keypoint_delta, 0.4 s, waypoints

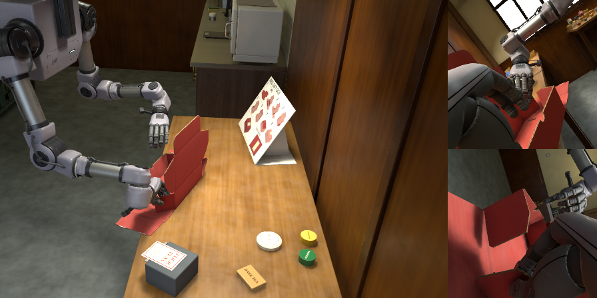R -184 929 1267, 47 79 40, -33 -26 91, 0, tips 15 37 124, 21 48 125, 5 52 124, -12 55 121, -28 49 109. L -243 855 1548, 1 87 -50, -7 50 86, 56, tips 15 -11 124, 24 -82 126, 5 -83 125, -14 -83 122, -36 -83 110. Base. Camera 1763, 2 49 87, 100 -5 0

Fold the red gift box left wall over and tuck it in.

R486503533516500465525500467t507528488i498481491m500493497r500499500l500500500 L499500500500498497499503505t500500500i500500500m500500500r500500500l500500500 B500500500
